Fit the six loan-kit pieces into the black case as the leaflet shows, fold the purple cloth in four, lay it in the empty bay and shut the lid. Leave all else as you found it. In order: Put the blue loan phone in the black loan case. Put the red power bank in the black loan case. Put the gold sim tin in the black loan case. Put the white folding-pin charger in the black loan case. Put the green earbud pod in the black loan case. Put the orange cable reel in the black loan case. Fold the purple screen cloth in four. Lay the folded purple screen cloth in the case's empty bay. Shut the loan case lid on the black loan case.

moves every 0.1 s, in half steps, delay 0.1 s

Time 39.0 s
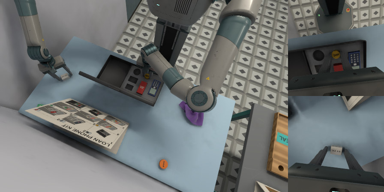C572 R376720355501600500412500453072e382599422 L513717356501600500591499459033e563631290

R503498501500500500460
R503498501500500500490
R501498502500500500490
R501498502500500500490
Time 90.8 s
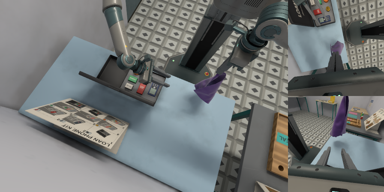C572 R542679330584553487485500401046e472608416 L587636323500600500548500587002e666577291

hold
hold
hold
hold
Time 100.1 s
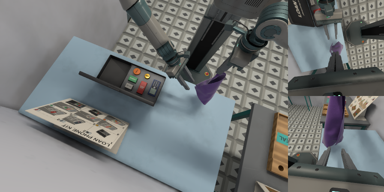C572 R572682326562567460445500416046e484575388 L587636323500600500548500587002e665577291

hold
hold
hold
hold
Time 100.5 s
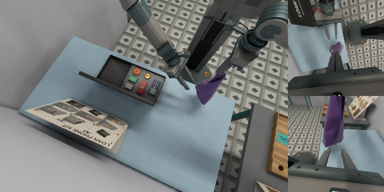C572 R572682326562567460445500416046e484575388 L587636323500600500548500587002e665577291

hold
hold
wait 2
R520500495
R535504489
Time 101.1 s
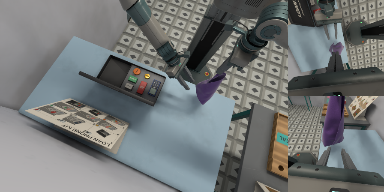C572 R572682326562567460445500416046e484574387 L587636323500600500548500587002e665577291

R550506480e549490436
R551506472e549496438
R541504466e539502452
R529502463e526512467
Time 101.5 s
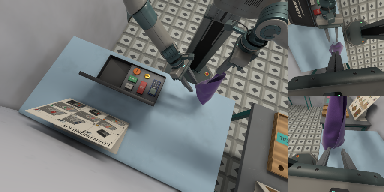C572 R579683322562567460446500416046e491573378 L587636323500600500548500587002e665577291

R516500474
hold
hold
R503498501
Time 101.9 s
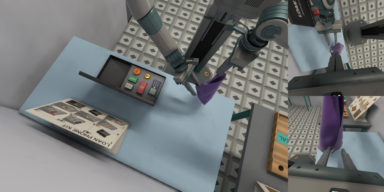C572 R581684318562567460445500416046e493573375 L587636323500600500548500587002e665577291

hold
hold
hold
hold
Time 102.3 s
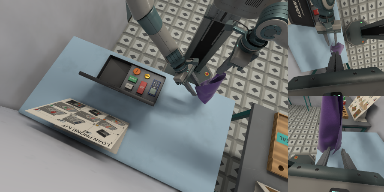C572 R581684318562567460445500416046e493573375 L587636323500600500549500587002e665577291

hold
hold
R504498503500500500460
R504498503500500500460
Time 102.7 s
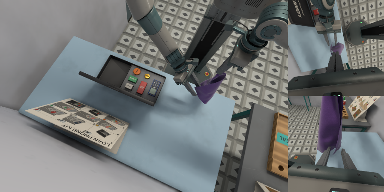C572 R581684318562567460445500416046e493573375 L587636323500600500548500587002e665577291

R504498503500500500466
hold
hold
hold
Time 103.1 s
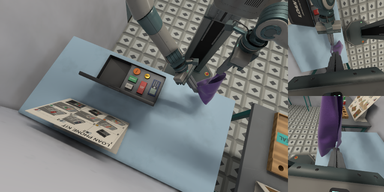C572 R581684318562567460445500416002e493573375 L587636323500600500548500587002e665577291

hold
hold
hold
hold
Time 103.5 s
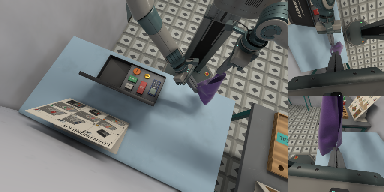C572 R581684318562567460445500416002e493573375 L587636323500600500548500587002e665577291

R505498502498492496500
R505498502496484493500
R503500501496476491500
R496500500493472490500e428676603
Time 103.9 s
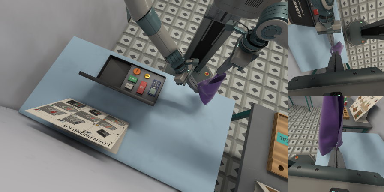C572 R582684318566566463450501413002e487584382 L588636323500600500548500587002e666577291

R492500502492470488500
R495498503493464486500
R500496504495460485500 L505500502500502500500
R503490510496460488500 L513502503498510501500
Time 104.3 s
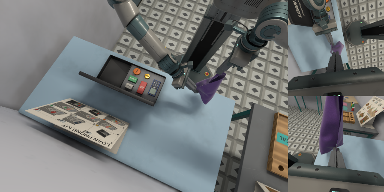C572 R581684318575560473466500406002e481609395 L587636323500600500549500587002e665577291

R504486518499466498500 L520506504496522502500
R506482526503476510500 L529512508496534504500
R506480530506488521500 L534514510496542504500
R506480535508494530500 L539516512496546506500
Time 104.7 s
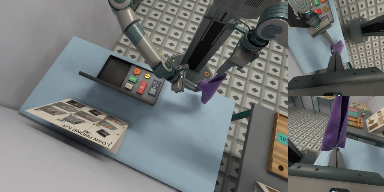C572 R581682320579560487483500401002e481610394 L590637323498600498559503581002e669578290

R504480536509498531500 L539516512495548507500
R504478536509498531500 L539516512495550507500
R503478537509500531500 L538518513495550507500
R503478537509500531500 L538518513496550506500
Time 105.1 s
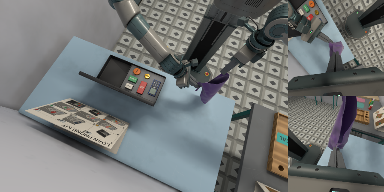C572 R582679326568572491484502401002e482594388 L596640325494600496578507562002e676582289

R503478538511500532500 L538518513497550508500
R501478538511500532500 L538516513497550508500
R502478539511498532500 L537516515500550509500
R501476538511498530500 L538516514500550509500
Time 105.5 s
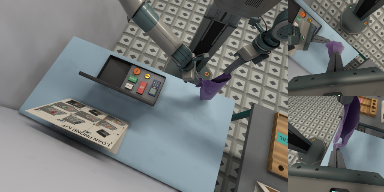C572 R582676332555584495483505402002e488577381 L601643327488599497592512538002e684586289

R501476538511500530500 L536516514500550509500
R501476538511500530500 L537518515500550509500e561526506
R500476540511500532500 L537516515500550509500e562524507
R499476538511500532500 L537516517500548509500e564524508
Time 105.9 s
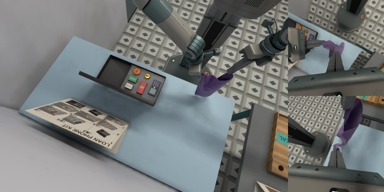C572 R582673337540592500482507402002e495564376 L607646328483599501598517511002e694590289

R499476538511502532500 L537516517502548508500e561524510
R499476538511502530500 L537518517502548508500e562526512
R499476538511502530500 L537518515502550508500e564526513
R499474538512502530500 L537516517502550508500
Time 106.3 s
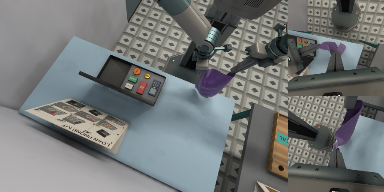C572 R582669343523597505479510403002e506552370 L613649331479598507596522485002e704594291

R500474540512502530500 L537516517504550507500
R499472538512502530500 L538516519504550509500
R499472538512502530500 L537516517506550508500
R499472538512502530500 L538516519505550506500
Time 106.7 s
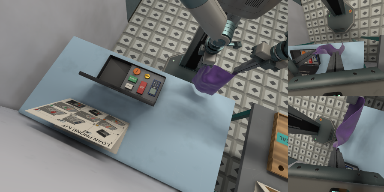C572 R581665349507599511476512404002e517544366 L619652333478596515587527459002e714598294

R500474540513502531500 L538518519505548506500
R499482543512504530500 L538526519505548506500
R499498543512504530500 L539540521505548506500
R502530544512504525500 L538568523506544504500e534540519
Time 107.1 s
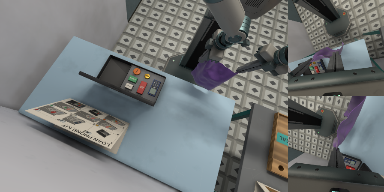C572 R581661355491598518472515405002e529538362 L626655336479595524572531438002e721602297

R503562541511502522500 L533596526504538503500
R504594536508502516500 L526618525504526503500
R505612529e539600438 L518628522501516502500
R506624526e498640445 L512630521
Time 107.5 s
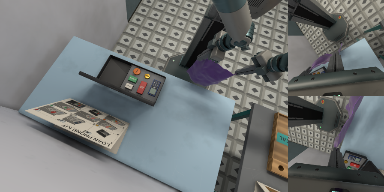C572 R582671361479595524469517407002e540547352 L631671339483594531558535426002e725612300

R504626518e462670459 L506628517
R496622502496500500500e447678475 L496620502496500502500
R487610478494498501500e440666492 L487608478495498503500
R472584444490498503500e446624504 L474582444489496505500
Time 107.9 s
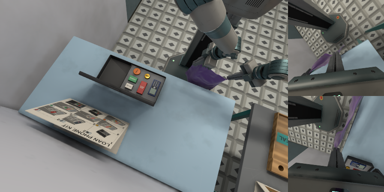C572 R582691362478595524468516407002e533574347 L632691341483594531556535425002e726623304

R462556418487496504500e460574509 L464556418487496506500
R453534401487496504500e471532510 L457534399488496508500
R451522392486496503500e469532513 L451520392488496508500
R449512389e461530517 L449512389
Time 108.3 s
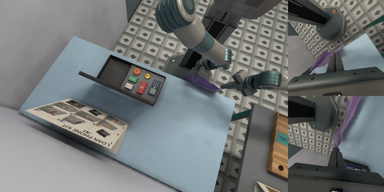C572 R577701349476595518470510405002e527584348 L626701328480594526557533424002e723625303

R448508390492498502500e469528513 L449506389491498504500e471496486
R448504390492498502500 L448502390493498504500e454492478
R448504390492498502500 L449502389493498504500
R452502390492498502500 L449500389493498504500
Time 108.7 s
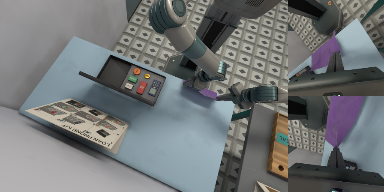C572 R569703331475596514471506405002e523587350 L618703309477595522557532424002e716624300

R449500389492498502500 L451500388493498504500
R450500391492498502500 L450500391493498504500
R449500393492498502500 L452502394
R457502408 L458500407494498501500
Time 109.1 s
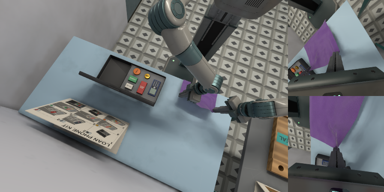C572 R561703313474596511472503404002e524590350 L610703291475595519557531424002e707623298

R465502426495498503500 L465500426494498501500
R480500454 L478498455
hold
hold
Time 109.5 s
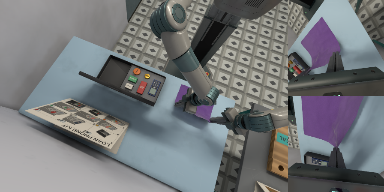C572 R555704301473596509472501404002e526592349 L605704279474595517558529424002e701623296

hold
hold
hold
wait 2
R497498504 L496500504
